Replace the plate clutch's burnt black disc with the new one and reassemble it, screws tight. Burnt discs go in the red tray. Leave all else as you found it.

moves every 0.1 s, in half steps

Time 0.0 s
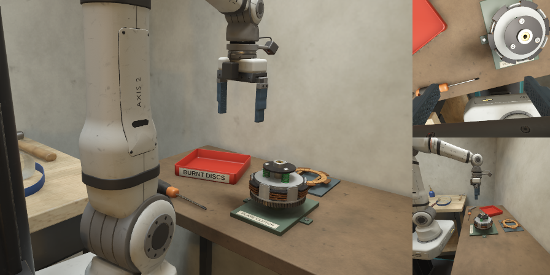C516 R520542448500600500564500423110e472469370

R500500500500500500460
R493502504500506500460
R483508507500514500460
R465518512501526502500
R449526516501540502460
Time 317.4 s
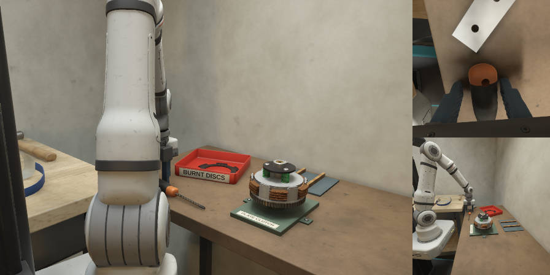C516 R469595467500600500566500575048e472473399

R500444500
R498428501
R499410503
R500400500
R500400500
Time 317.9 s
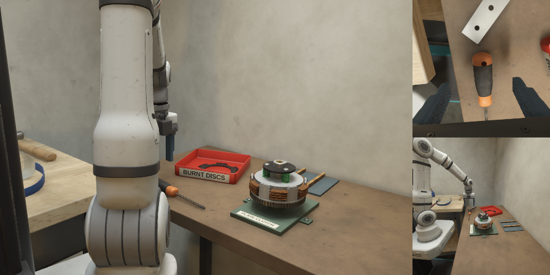C516 R469576467500600500566500575080e472470387

R500410500
R501432502
R501456502
R500480500
hold
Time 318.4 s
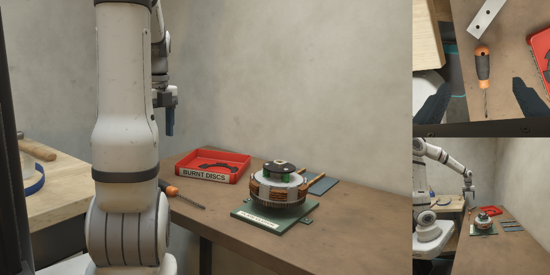C516 R469561467500600500566500575080e472469380

hold
hold
hold
hold
hold
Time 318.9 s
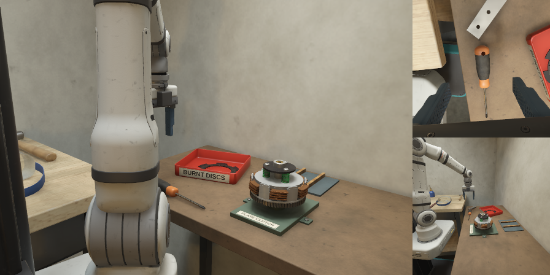C516 R469561467500600500566500575080e472469380

hold
hold
hold
hold
hold
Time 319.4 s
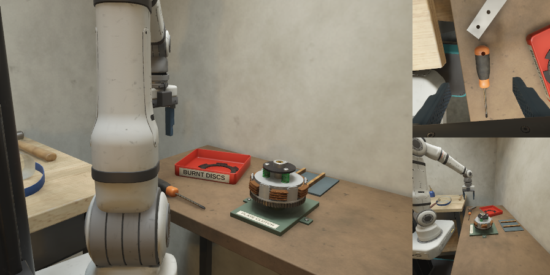C516 R469561467500600500566500575080e472469380

done
